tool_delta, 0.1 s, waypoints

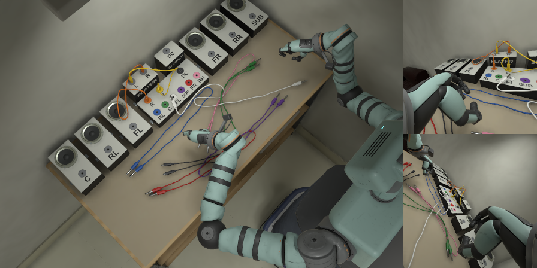R 300 1190 709, -25 97 5, -94 -26 22, 12, tips 14 22 90, 14 57 92, 6 36 62. L -24 1305 479, -13 84 53, 99 7 13, 12, tips 14 -22 90, 14 -57 91, 5 -37 62. Base. Camera 1421, 0 94 34, 100 0 0

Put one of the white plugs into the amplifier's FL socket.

R500500501500500500501t500500500i500501500m500500500 L538471539502502495499t500500500i500499500m500500498 B500500500
